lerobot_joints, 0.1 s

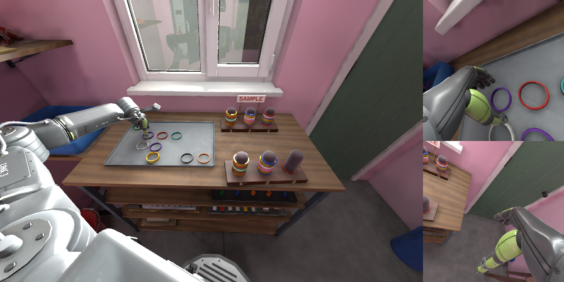R joints 117 70 -74 96 87 -98 26, 450 -384 355, 0 0 -100, 100 0 0, 96, tips 15 -12 123, 21 106 124, 4 106 125, -13 107 122, -28 104 102. L joints 81 78 -90 85 -123 60 -118, 498 572 39, 0 -1 -100, -72 -69 1, 74, tips 15 -2 124, 21 -91 126, 4 -91 125, -13 -92 122, -28 -92 108. Torso joints 317. Base. Head 23 43. Camera 98 33 511, 67 28 -68, 39 -92 0
{"right_j1.pos": 117.1, "right_j2.pos": 69.5, "right_j3.pos": -73.5, "right_j4.pos": 96.3, "right_j5.pos": 87.4, "right_j6.pos": -97.6, "right_j7.pos": 26.2, "right_grip.pos": 100, "right_thumb_x.pos": 14.9, "right_thumb_y.pos": -12.0, "right_thumb_z.pos": 123.1, "right_index_x.pos": 21.1, "right_index_y.pos": 105.6, "right_index_z.pos": 124.2, "right_middle_x.pos": 3.9, "right_middle_y.pos": 106.3, "right_middle_z.pos": 125.3, "right_ring_x.pos": -12.5, "right_ring_y.pos": 106.7, "right_ring_z.pos": 121.6, "right_little_x.pos": -28.1, "right_little_y.pos": 104.4, "right_little_z.pos": 102.2, "left_j1.pos": 80.9, "left_j2.pos": 78.4, "left_j3.pos": -89.9, "left_j4.pos": 85.0, "left_j5.pos": -123.0, "left_j6.pos": 59.9, "left_j7.pos": -118.5, "left_grip.pos": 77, "left_thumb_x.pos": 15.3, "left_thumb_y.pos": -1.9, "left_thumb_z.pos": 124.4, "left_index_x.pos": 21.3, "left_index_y.pos": -91.2, "left_index_z.pos": 125.5, "left_middle_x.pos": 4.2, "left_middle_y.pos": -91.1, "left_middle_z.pos": 125.3, "left_ring_x.pos": -12.6, "left_ring_y.pos": -92.0, "left_ring_z.pos": 122.0, "left_little_x.pos": -27.6, "left_little_y.pos": -92.4, "left_little_z.pos": 108.1, "t1.pos": 316.8, "forward.pos": 0.0, "left.pos": 0.0, "turn_left.pos": 0.0, "pan.pos": 22.9, "tilt.pos": 43.0}

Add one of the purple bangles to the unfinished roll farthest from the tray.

{"right_j1.pos": 117.1, "right_j2.pos": 69.5, "right_j3.pos": -73.5, "right_j4.pos": 96.3, "right_j5.pos": 87.4, "right_j6.pos": -97.6, "right_j7.pos": 26.2, "right_grip.pos": 100, "right_thumb_x.pos": 14.9, "right_thumb_y.pos": -12.0, "right_thumb_z.pos": 123.1, "right_index_x.pos": 21.1, "right_index_y.pos": 105.6, "right_index_z.pos": 124.3, "right_middle_x.pos": 3.9, "right_middle_y.pos": 106.3, "right_middle_z.pos": 125.3, "right_ring_x.pos": -12.6, "right_ring_y.pos": 106.7, "right_ring_z.pos": 121.6, "right_little_x.pos": -28.2, "right_little_y.pos": 104.3, "right_little_z.pos": 102.2, "left_j1.pos": 82.9, "left_j2.pos": 77.9, "left_j3.pos": -94.9, "left_j4.pos": 84.1, "left_j5.pos": -123.1, "left_j6.pos": 57.2, "left_j7.pos": -116.9, "left_grip.pos": 68, "left_thumb_x.pos": 15.3, "left_thumb_y.pos": -6.9, "left_thumb_z.pos": 124.4, "left_index_x.pos": 21.3, "left_index_y.pos": -87.2, "left_index_z.pos": 125.5, "left_middle_x.pos": 4.2, "left_middle_y.pos": -86.1, "left_middle_z.pos": 125.3, "left_ring_x.pos": -12.6, "left_ring_y.pos": -88.0, "left_ring_z.pos": 122.0, "left_little_x.pos": -27.6, "left_little_y.pos": -87.4, "left_little_z.pos": 109.1, "t1.pos": 316.8, "forward.pos": 0.0, "left.pos": 0.1, "turn_left.pos": 0.0, "pan.pos": 22.8, "tilt.pos": 43.0}
